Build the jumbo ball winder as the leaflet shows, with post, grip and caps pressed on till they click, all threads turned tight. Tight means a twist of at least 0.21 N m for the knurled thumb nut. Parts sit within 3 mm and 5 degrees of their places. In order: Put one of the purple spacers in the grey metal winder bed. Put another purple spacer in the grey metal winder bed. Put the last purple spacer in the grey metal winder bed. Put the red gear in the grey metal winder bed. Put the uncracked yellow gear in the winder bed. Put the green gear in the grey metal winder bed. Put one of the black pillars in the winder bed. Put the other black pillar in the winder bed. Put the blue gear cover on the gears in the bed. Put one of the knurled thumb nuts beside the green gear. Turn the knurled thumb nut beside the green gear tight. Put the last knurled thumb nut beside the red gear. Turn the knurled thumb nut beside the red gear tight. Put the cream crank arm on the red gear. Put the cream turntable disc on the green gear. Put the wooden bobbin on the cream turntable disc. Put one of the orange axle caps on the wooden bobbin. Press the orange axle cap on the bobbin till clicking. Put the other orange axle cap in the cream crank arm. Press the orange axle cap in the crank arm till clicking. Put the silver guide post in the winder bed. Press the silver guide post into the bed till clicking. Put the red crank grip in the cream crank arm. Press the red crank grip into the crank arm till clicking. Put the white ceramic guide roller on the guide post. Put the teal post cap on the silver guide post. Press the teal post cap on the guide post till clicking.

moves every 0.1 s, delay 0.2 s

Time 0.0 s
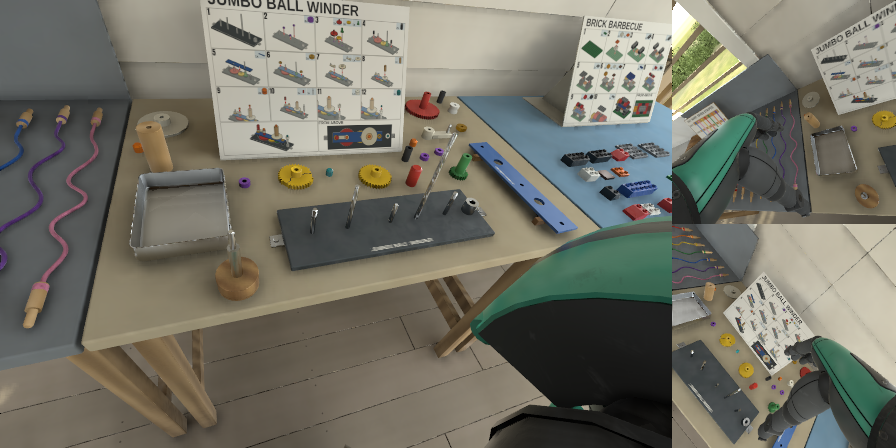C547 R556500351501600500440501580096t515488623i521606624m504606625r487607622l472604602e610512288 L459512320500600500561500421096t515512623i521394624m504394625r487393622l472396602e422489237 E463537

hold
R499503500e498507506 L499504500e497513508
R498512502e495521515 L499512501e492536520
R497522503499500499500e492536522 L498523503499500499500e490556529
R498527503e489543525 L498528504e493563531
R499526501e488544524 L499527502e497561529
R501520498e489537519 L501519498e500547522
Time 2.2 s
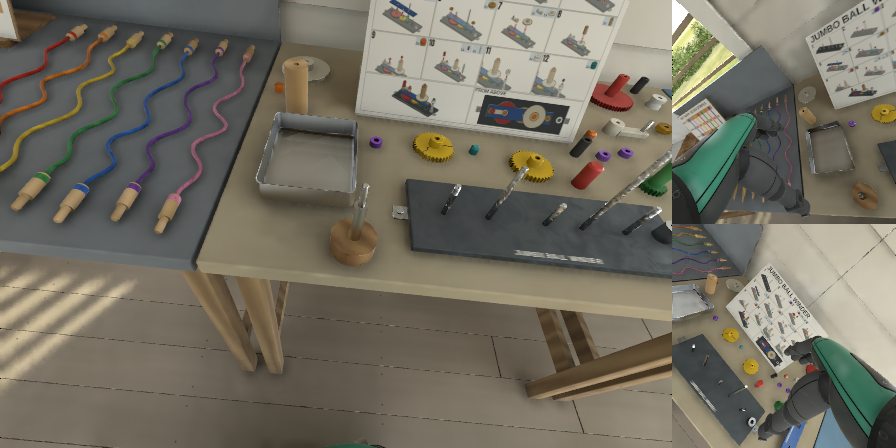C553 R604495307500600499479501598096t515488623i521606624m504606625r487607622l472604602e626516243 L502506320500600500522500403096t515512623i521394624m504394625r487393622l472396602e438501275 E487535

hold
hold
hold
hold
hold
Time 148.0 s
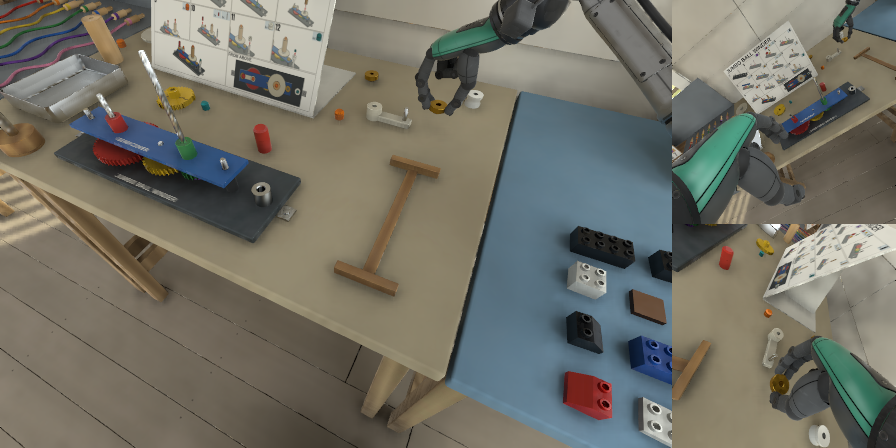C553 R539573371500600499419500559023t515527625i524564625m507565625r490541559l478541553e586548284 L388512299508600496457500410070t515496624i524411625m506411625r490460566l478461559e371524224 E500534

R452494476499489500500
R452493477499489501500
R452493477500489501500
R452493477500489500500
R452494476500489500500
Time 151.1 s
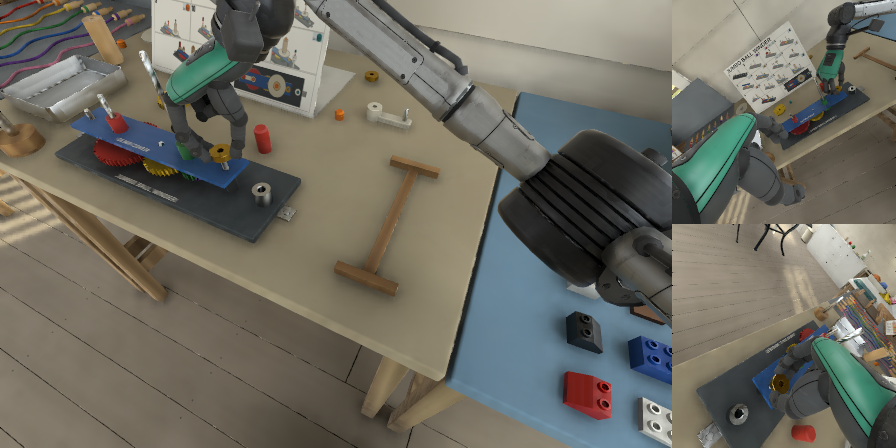C553 R460566332500600498400500500021t516528624i524564625m506564625r490543557l478541552e548547291 L388512299508600496457500410070t515496624i524411625m506411625r490460566l478461559e371524224 E500534

R499500501
R500500502
hold
R501500501
hold
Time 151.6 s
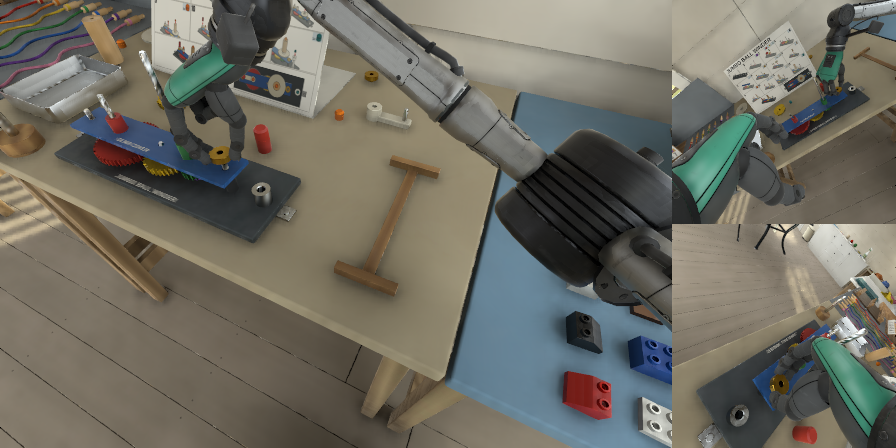C553 R460567332501600498400501500021t516527624i524563625m506564625r490543556l478542551e547547291 L388512299508600496457500410070t515496624i524411625m506411625r490460566l478460559e371524224 E500534

R501501500
hold
R500501500
hold
hold
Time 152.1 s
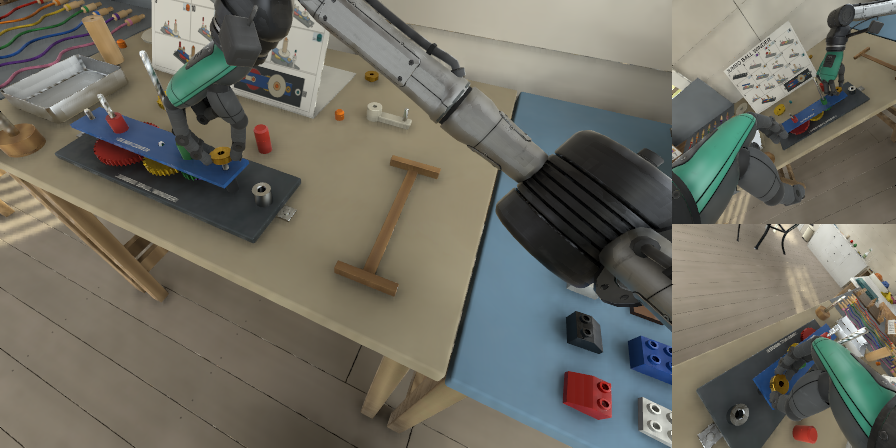C553 R460567332501600498400501500021t516527624i524563625m506564625r490543556l478542551e548547291 L388512299508600496457500410070t515496624i524411625m506411625r490460566l478461559e371524224 E500534

R500502499501500500500t500519495i498492498m500490496
R500503499502500500500t500523493i498490497m500489495
R500504499
R500503500i499489497m499488495
hold
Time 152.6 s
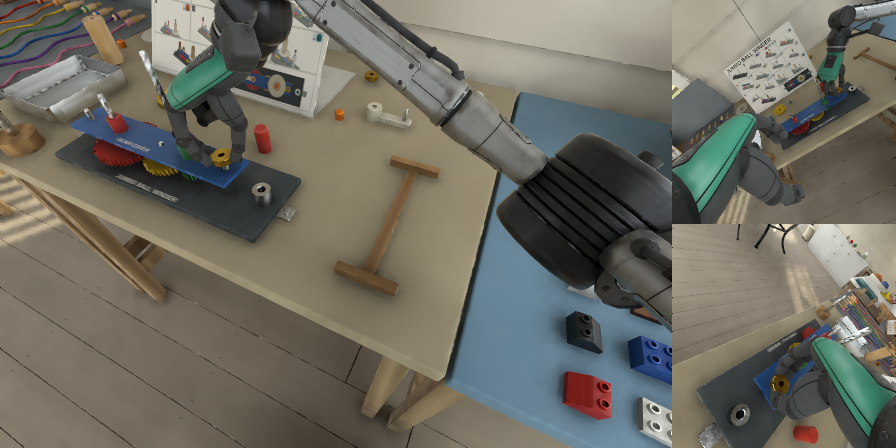C553 R460568332501600499400501500021t516528624i523563625m507564625r490543556l478542551e548548291 L388512299508600496457500410070t515496624i524411625m506411625r490460566l478461559e371524224 E500534

R499500500500504500500
R499500501500523500500e513502500
R500500501500544500500
R500499501501557500500
R500500500501560500500t502524492i498491497
